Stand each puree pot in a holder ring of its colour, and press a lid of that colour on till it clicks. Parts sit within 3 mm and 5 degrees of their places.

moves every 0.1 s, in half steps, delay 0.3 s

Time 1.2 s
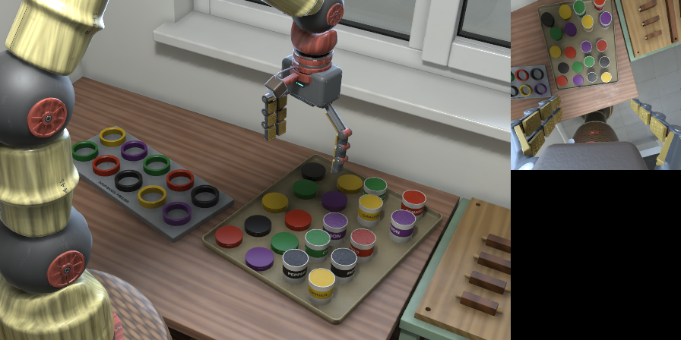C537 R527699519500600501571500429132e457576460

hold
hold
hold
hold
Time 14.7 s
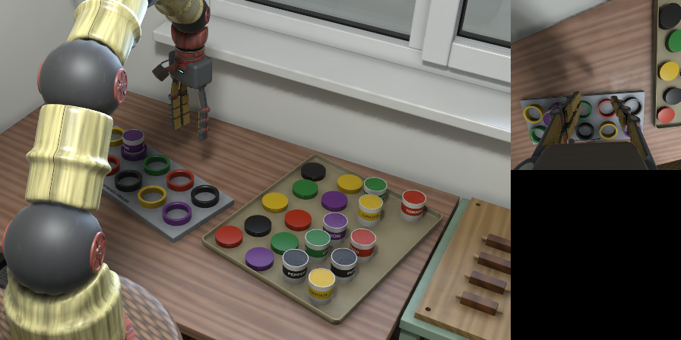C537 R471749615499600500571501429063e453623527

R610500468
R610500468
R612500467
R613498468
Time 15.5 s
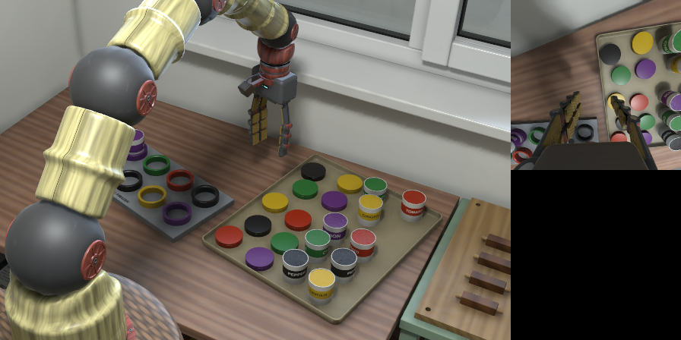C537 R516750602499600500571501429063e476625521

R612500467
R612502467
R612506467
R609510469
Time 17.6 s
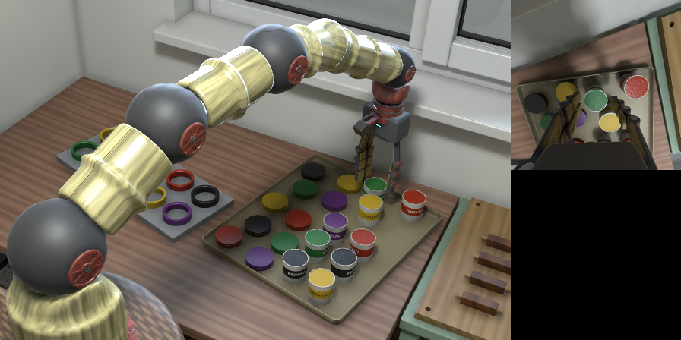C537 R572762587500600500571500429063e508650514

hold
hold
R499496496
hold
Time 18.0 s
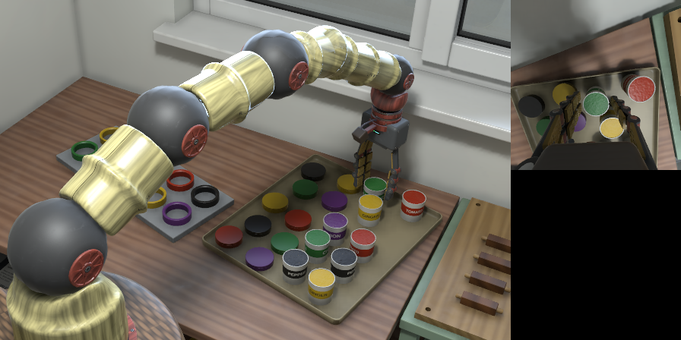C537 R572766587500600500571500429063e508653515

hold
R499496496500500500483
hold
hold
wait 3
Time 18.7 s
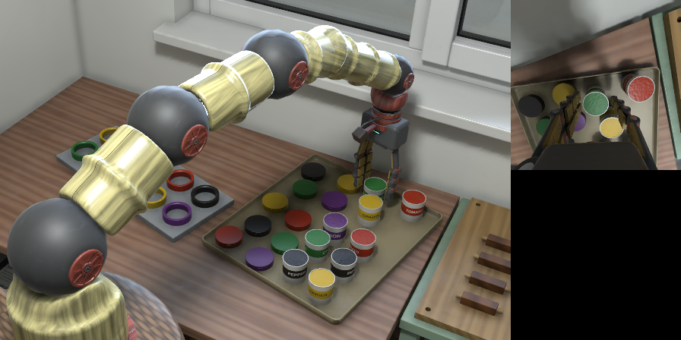C537 R572766587500600500571500429061e508653515

R499494498
R496478498
R489460499
R467438503
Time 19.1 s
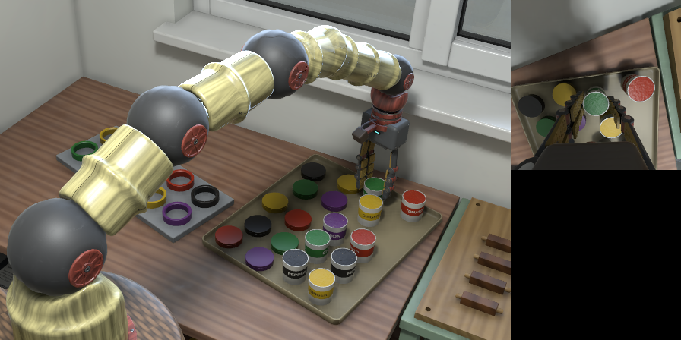C537 R572766587500600500571500429049e508653515

R438434506
R410438513
R394454515
R387470519
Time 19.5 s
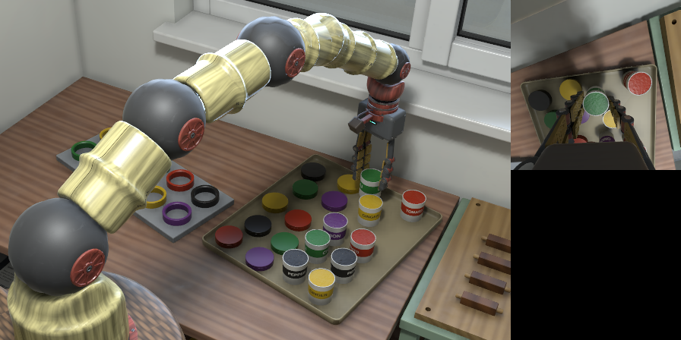C537 R568759588500600500571500429049e506647514

R384480519
R383486517
R383490517
R383492517
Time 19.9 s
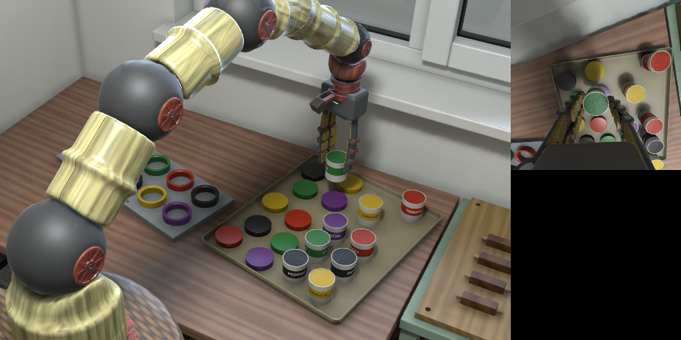C537 R547751592501600500571500429049e495633515

R384494519
R383494517
R383494517
R383490520
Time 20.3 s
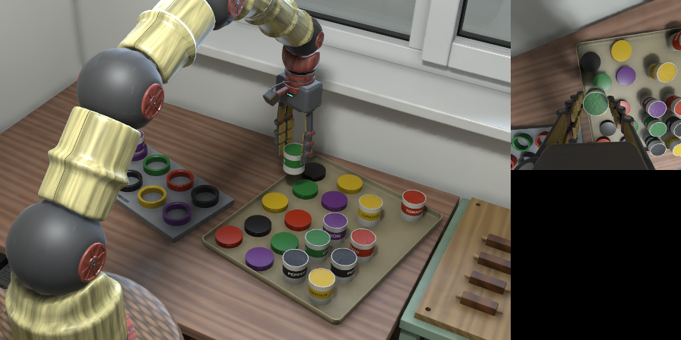C537 R524750597500600500571500429049e483625517

R381492518
R383494517500500500500
R384494519
R384494519
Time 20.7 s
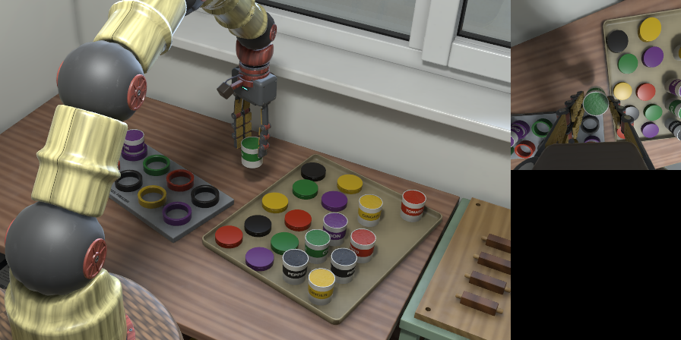C537 R500749601500600500571500429049e471621519

R381496518
R383500517
R386504517
R397510516
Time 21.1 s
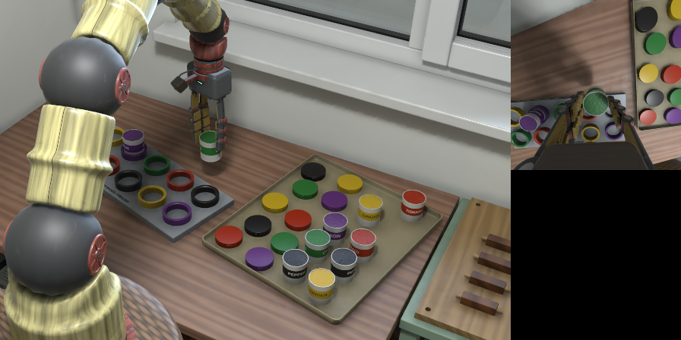C537 R476749606501600500571499429049e458619522

R410514513
R437520507
R460522504
R483518501
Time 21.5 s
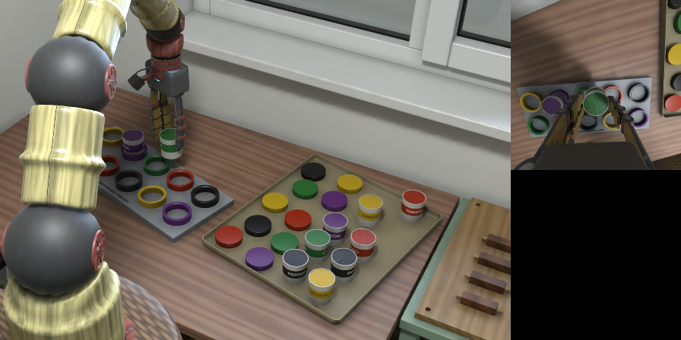C537 R454751610501600500571499429049e447620525

R494510499
hold
hold
hold
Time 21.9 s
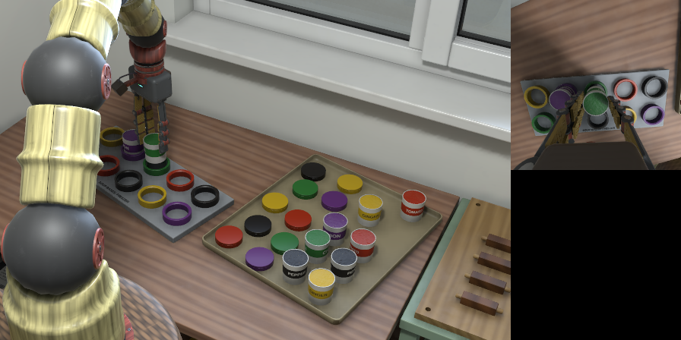C537 R447756612500600500571500429049e442624527

R500496497
hold
hold
R502496496
hold
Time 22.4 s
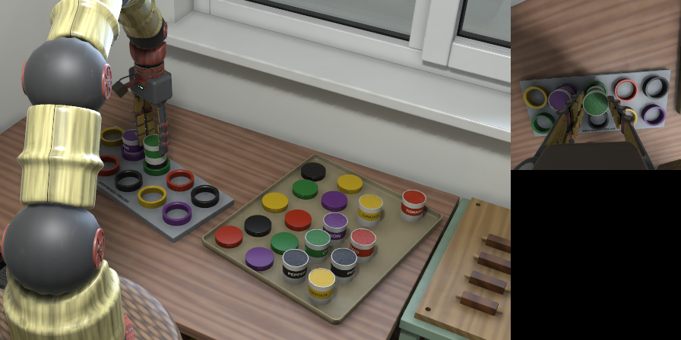C537 R447757612500600500571500429049e442624527

R502496496
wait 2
R500504497
R500512497
R500522497
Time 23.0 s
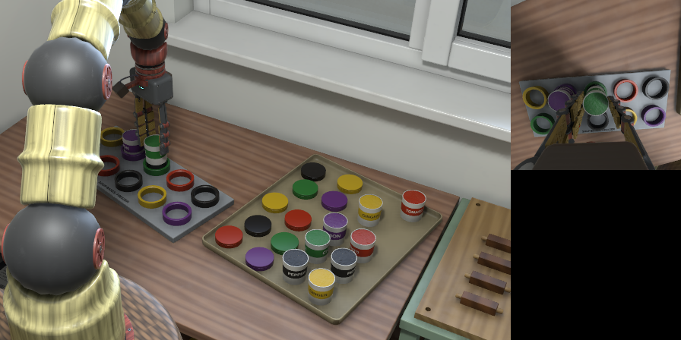C537 R447757612500600500571500429049e442624527

R500524497501500502500
R499520496
R500514497
hold
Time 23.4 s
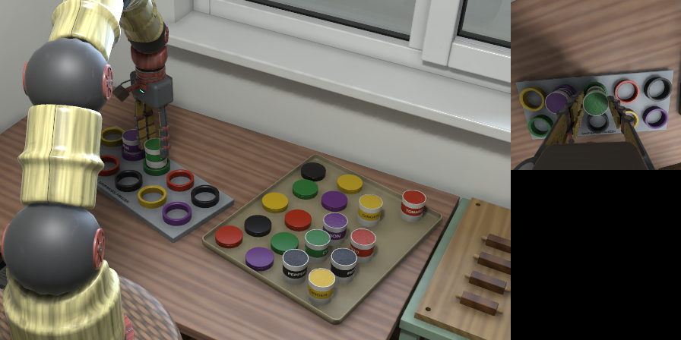C537 R447760612500600500571500429049e442626528

hold
R500496497
hold
hold
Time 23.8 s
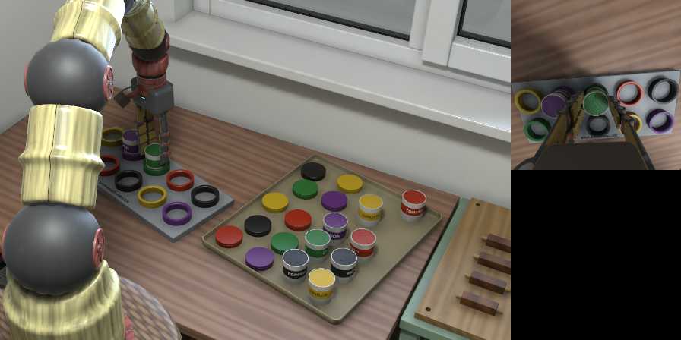C537 R447763612499600500571501429049e443628529

hold
hold
hold
hold
hold
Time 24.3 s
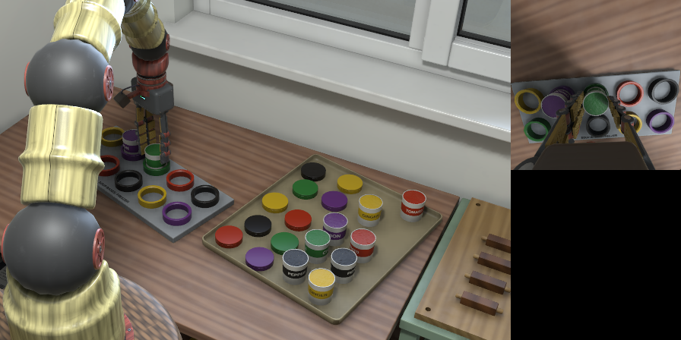C537 R447763612499600500571501429049e443628529

R500494497500500500514
R500496497
hold
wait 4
R500486497
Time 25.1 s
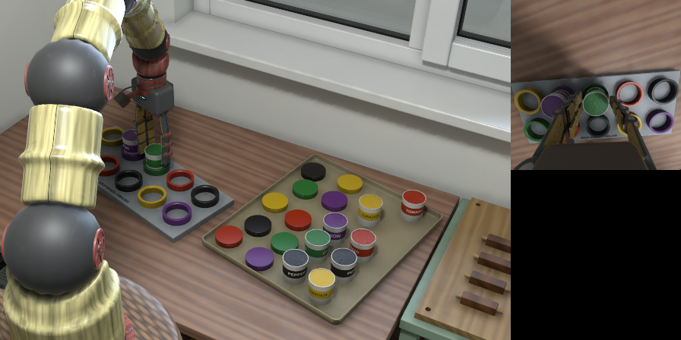C537 R447763612499600500571501429062e443628529

R500470497
R515450493
R537436486
R570438475
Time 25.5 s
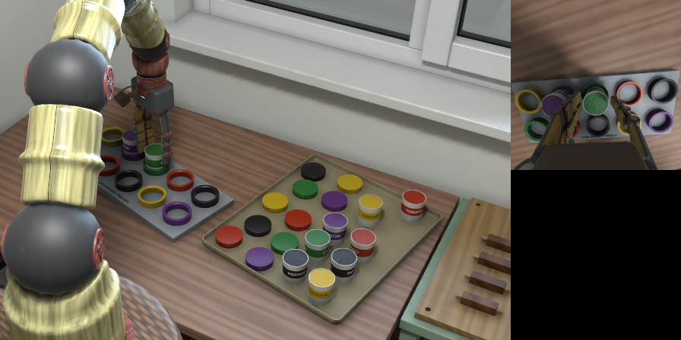C537 R447762612499600500571500429063e443628529

R593454466
R610476461
R615486461
R615492461
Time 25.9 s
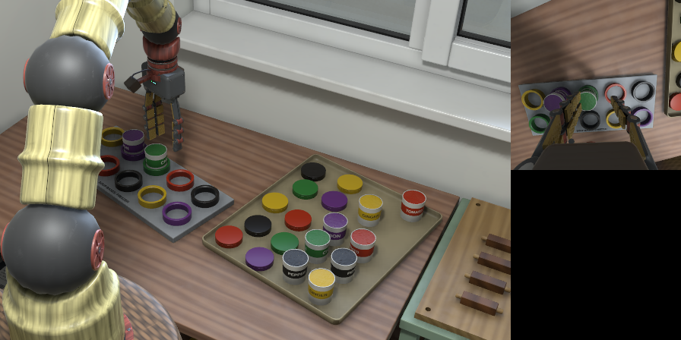C537 R456751609499600501571501429063e446620525

R614494460
R614496460
R614498460
R615498461
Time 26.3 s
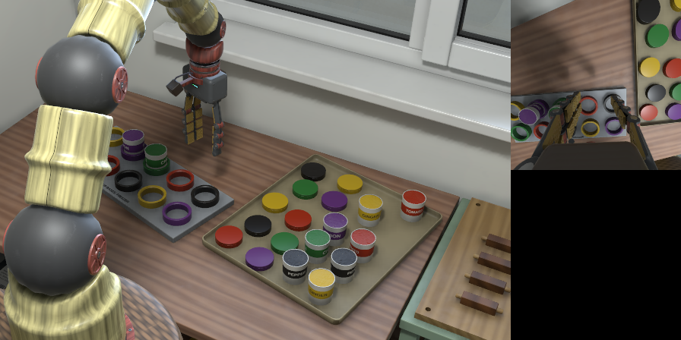C537 R479749601499600500571501429063e458617520

R615500461
R615500461
R614500460
R614498460
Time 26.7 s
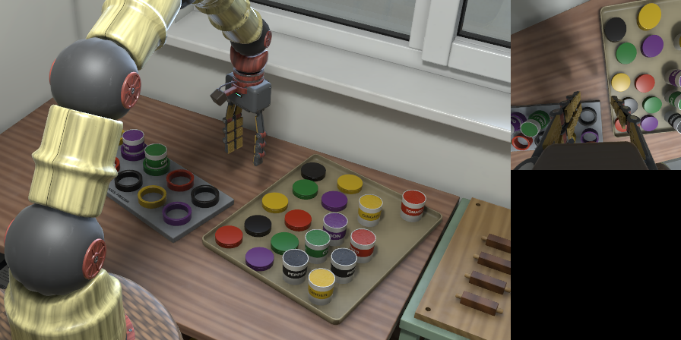C537 R502750593499600500571501429063e469617516

R612498461
R612500461
R614502460
R615502461
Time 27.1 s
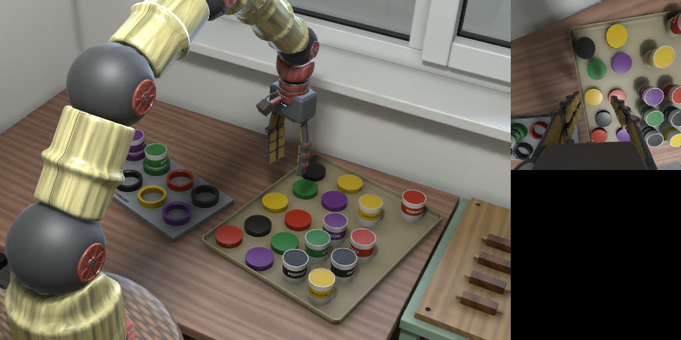C537 R525750586499600500571501429063e481619512

R614506460
R605512465
R592518467
R570522475
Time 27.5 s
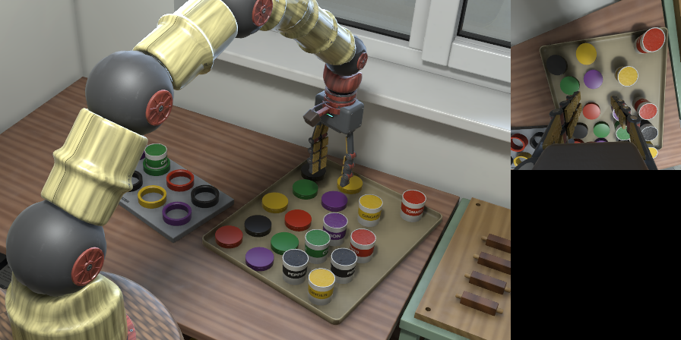C537 R548751578499600500571501429063e493623509

R547526482
R524524488
R508516494
R500506497
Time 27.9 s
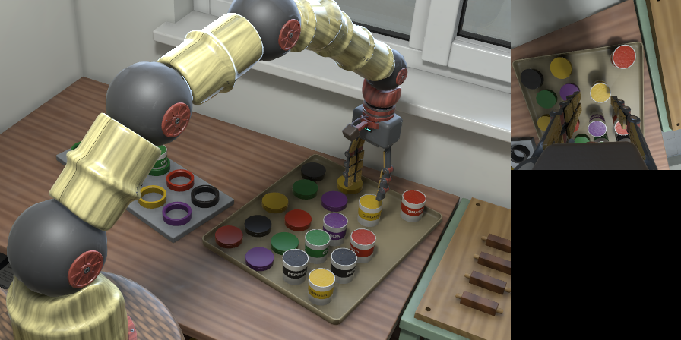C537 R565756572499600500571501429063e503631506

hold
hold
hold
hold
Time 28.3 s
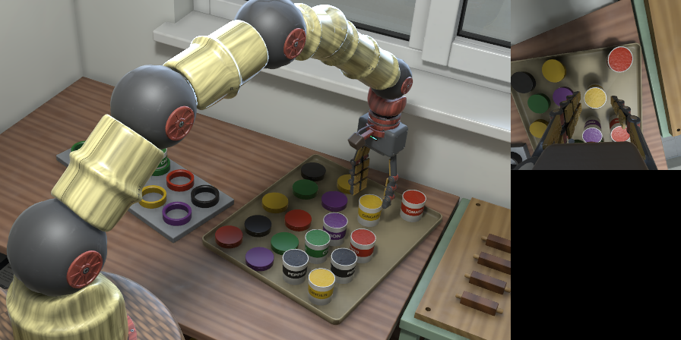C537 R568759571500600500571500429063e506634506

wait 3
R499504498
R499512498
R497522497
R499526496
R499524496
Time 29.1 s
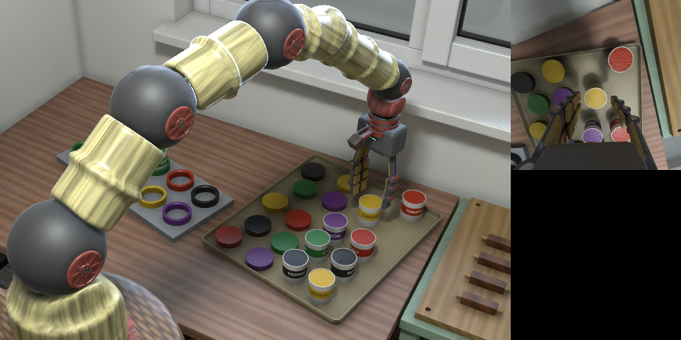C537 R568760572500600500571500429063e506635506

R500516497
hold
hold
hold
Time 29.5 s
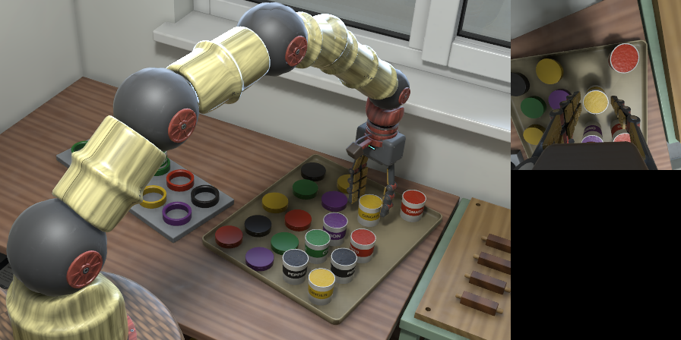C537 R567765572500600500571500429063e507638507

hold
hold
R500498497500500500483
hold
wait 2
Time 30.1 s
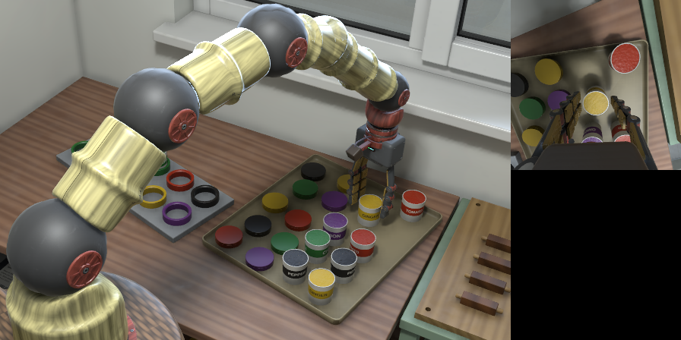C537 R567766572500600500571500429063e507639507

hold
hold
R494488499
R487472503
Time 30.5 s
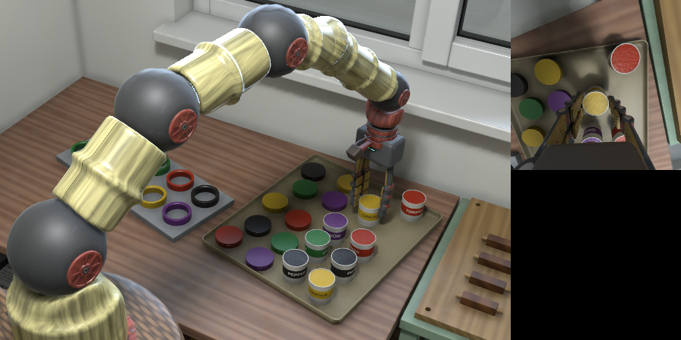C537 R568766572500600500571500429049e507639508

R468456511
R441448522
R417450534
R400458542
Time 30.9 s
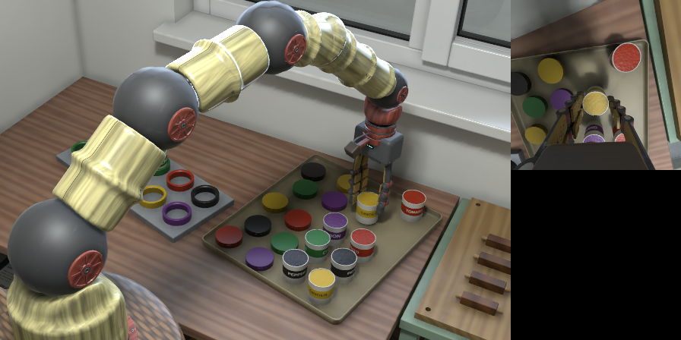C537 R566764572500600500571500429049e506638508

R393466545
R390476545
R390478545
R390482545
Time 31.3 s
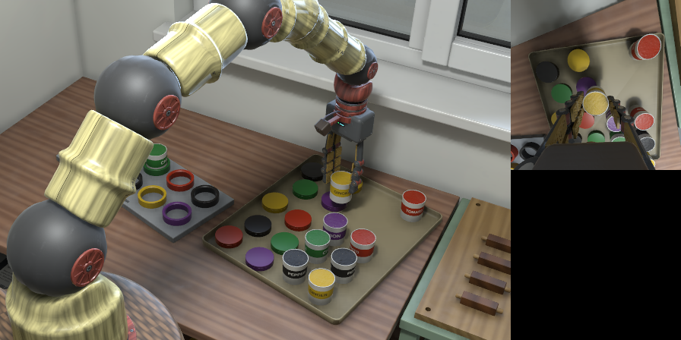C537 R552756579500600500571500429049e497629509

R390480545
R390482545
R388482546
R388482546
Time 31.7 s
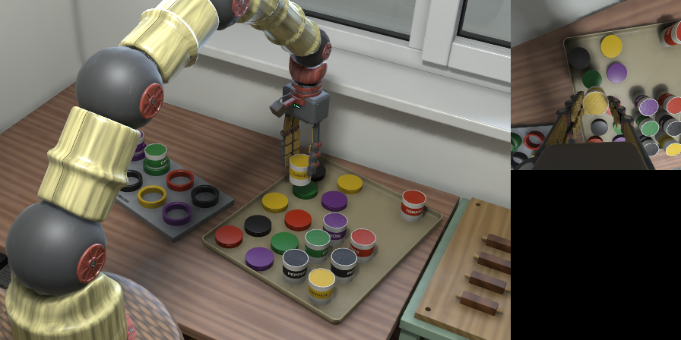C537 R530752589500600500571500429049e485623514

R388482546
R390482545500500500500
R390482545
R388482546
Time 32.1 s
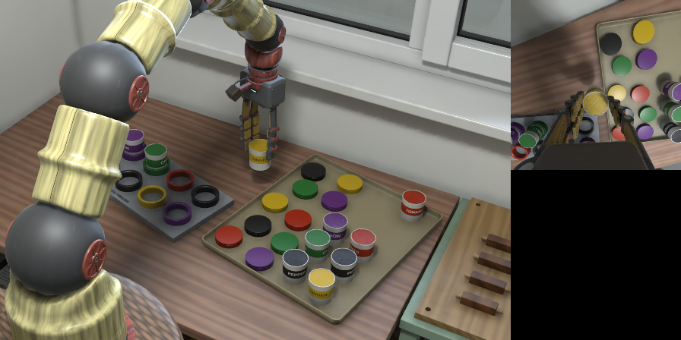C537 R505749600500600500571500429049e473621518

R388482546
R390482545
R390482545
R390482545
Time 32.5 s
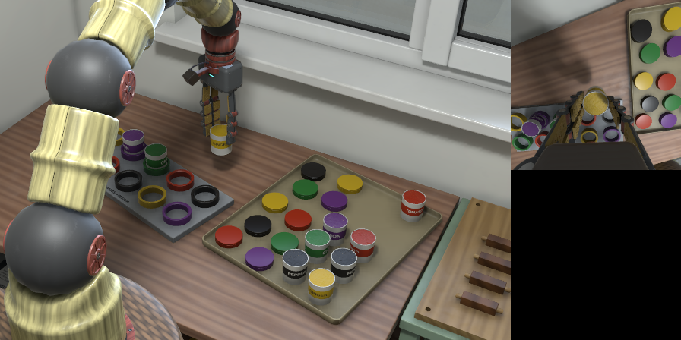C537 R482747610501600499571499429049e461621523

R388482546
R389484543
R388486546
R390490545
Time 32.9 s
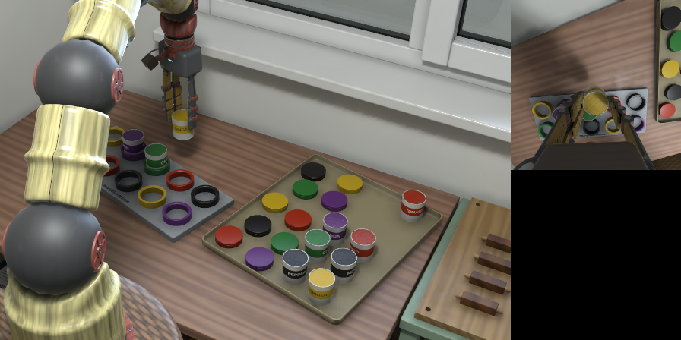C537 R460744620500600499571499429049e450624527

R390500545
R390510545
R400526539
R420542531503500500500
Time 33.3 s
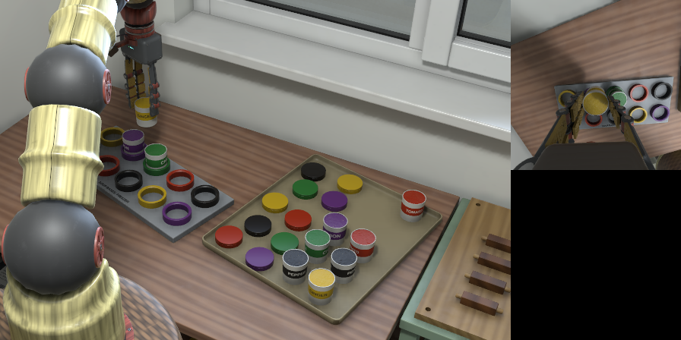C537 R438742630500600499571499429049e439630533

R448550518
R473548508
R490534500
R499522496
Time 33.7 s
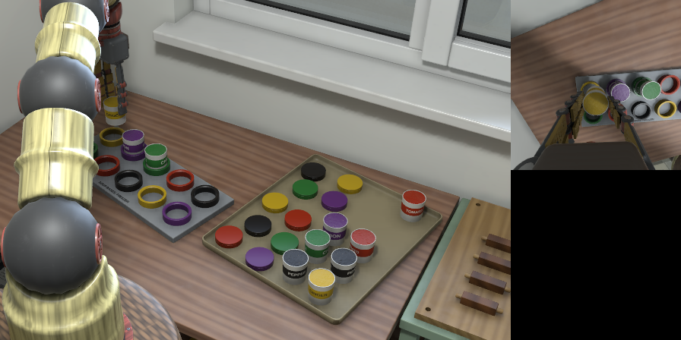C537 R419749638501600499571499429049e428643539

hold
R502500496
hold
hold
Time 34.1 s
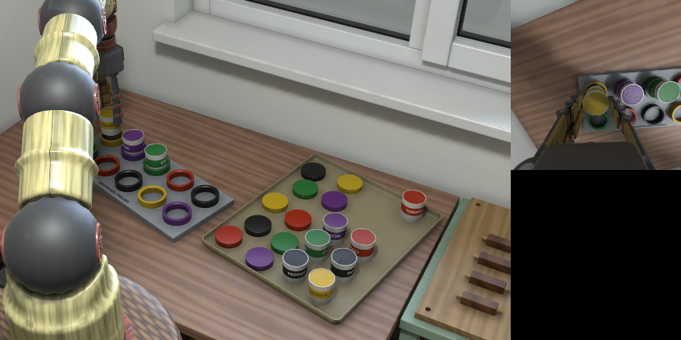C537 R417757640500600500571500429049e426649541

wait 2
R501494494
hold
R501492494
hold
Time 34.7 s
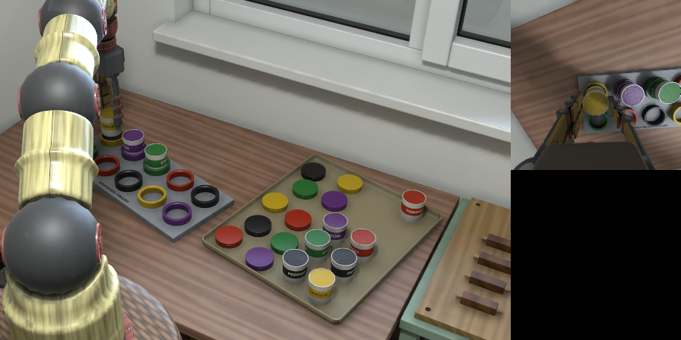C537 R417757640500600500571500429049e427650541

hold
hold
R500504497
R502512496500500503500
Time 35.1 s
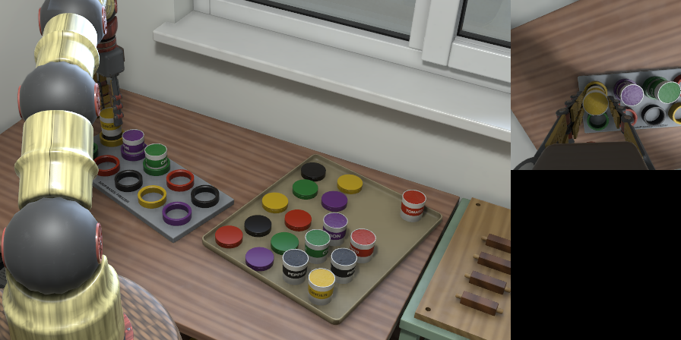C537 R417757639500600500571500429049e427649541

R502522496
R502524496
R499520496
R499512496
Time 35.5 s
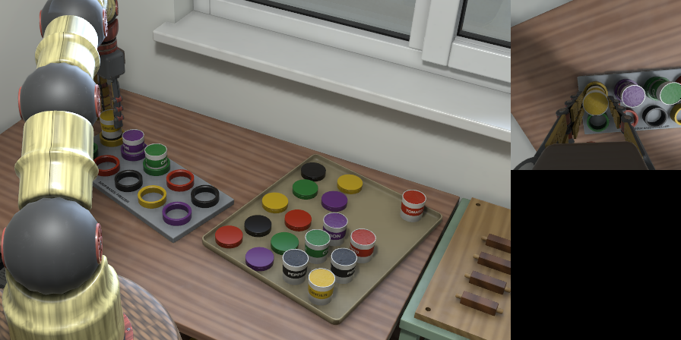C537 R417759639499600500571500429049e427650541

hold
hold
R502500496500500500514
hold
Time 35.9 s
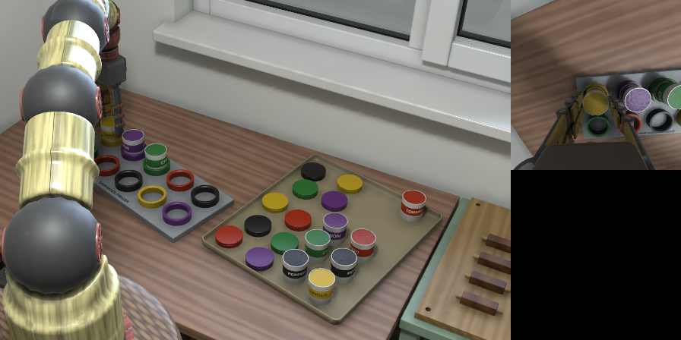C537 R417763640499600500571501429049e427653542

hold
hold
hold
R499496496
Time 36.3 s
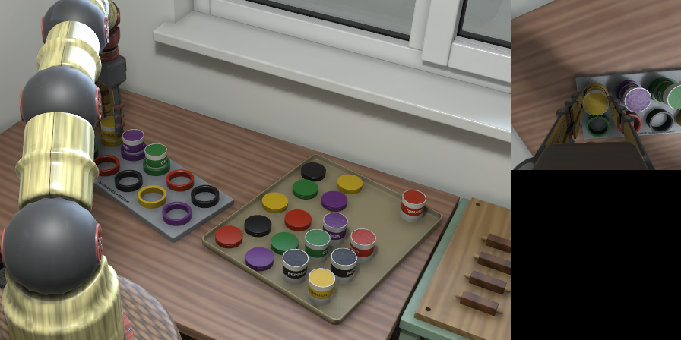C537 R417763640499600500571501429049e427654542

hold
hold
R501492494
R500478497
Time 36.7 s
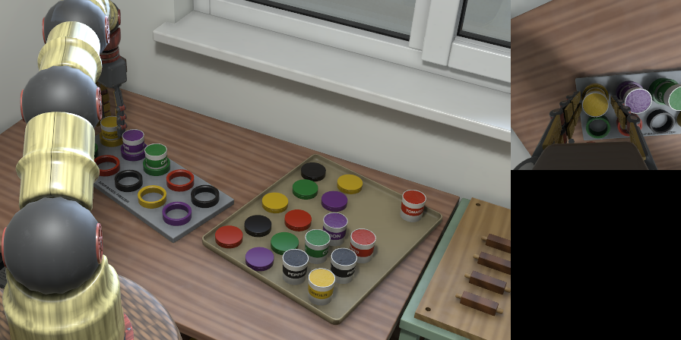C537 R417764640499600500571501429063e427654542

R505458496
R522438490
R548430480
R579442467
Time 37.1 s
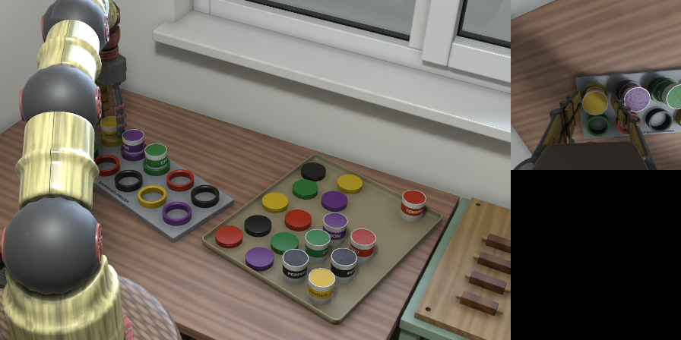C537 R417762640499600500571501429063e427653542

R601460460
R611480457
R613486458
R613492458
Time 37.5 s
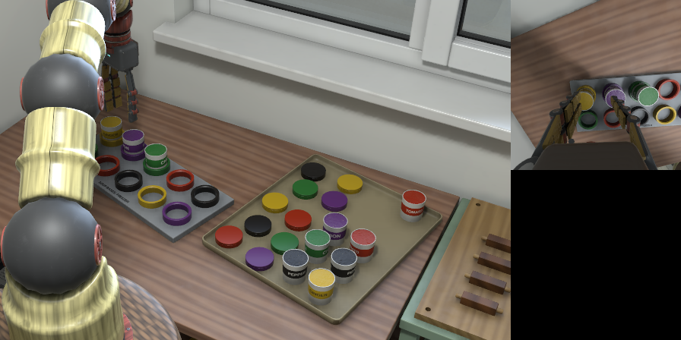C537 R428750635499600500571501429063e432641538

R613494458
R611496457
R611498457
R613498456
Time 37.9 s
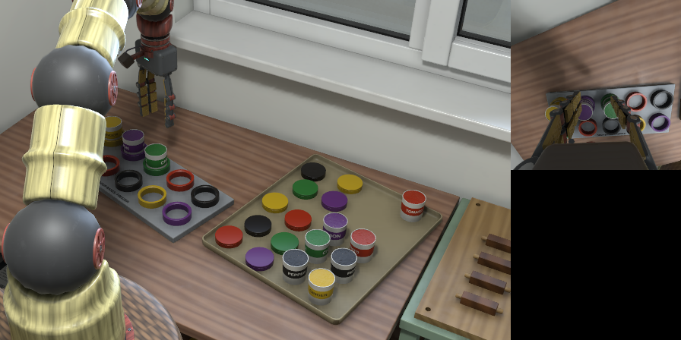C537 R451749627499600500571501429063e443632533

R613496458
R613498458
R613498458
R613500456
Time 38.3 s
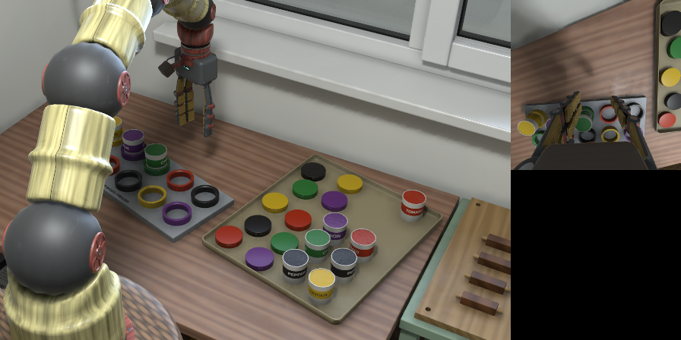C537 R473749619499600500571501429063e455628529

R613498458
R613496458
R613496458
R611498457
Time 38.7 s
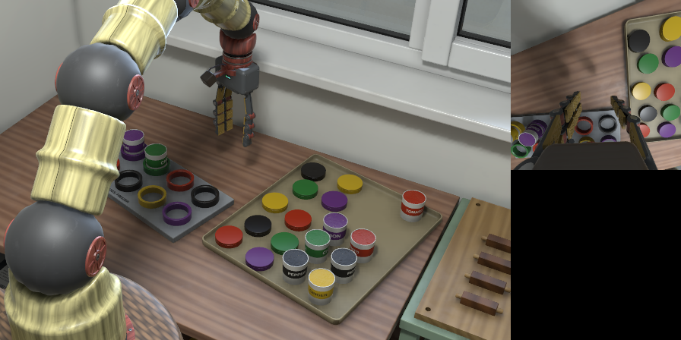C537 R496750611499600500571501429063e466626525

R611500457
R613498458
R613498458
R613498458
